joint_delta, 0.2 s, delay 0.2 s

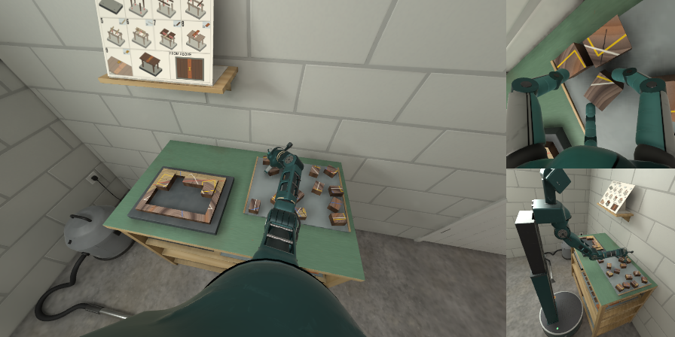R joints 6 40 57 51 -48 123, 728 39 55, 39 25 -89, -75 -48 -46, 74, tips 0 -46 152, 40 23 153, -39 23 152. Torso joints 689. Base. Camera 106 16 731, 64 13 -76, 20 -98 0

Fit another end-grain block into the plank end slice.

R500500500500500500490t500500500i493496500m506497500 B500500500
